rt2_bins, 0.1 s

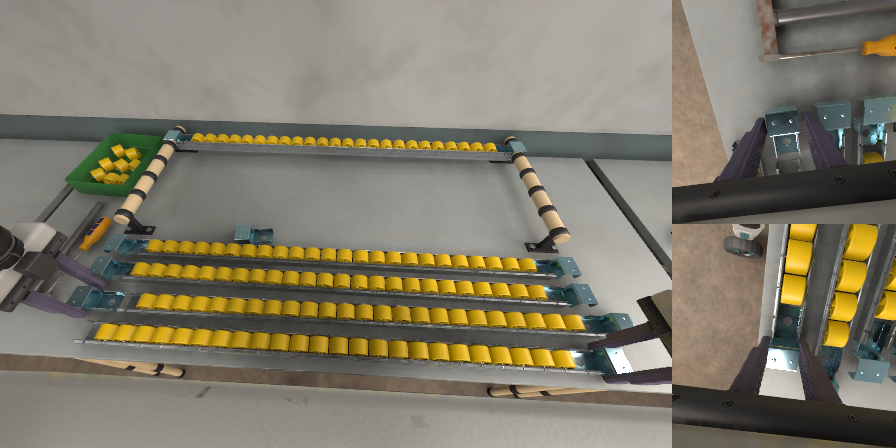R 236 -458 21, 0 0 -100, 100 -1 0, 40. L 301 500 24, 0 1 -100, 100 1 0, 50. Base. Head 3 54. Camera 143 4 524, 58 3 -81, 5 -100 0

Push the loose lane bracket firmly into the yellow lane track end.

0 128 128 128 128 128 128 196 128 128 128 128 128 128 196 128 128 128 128 128
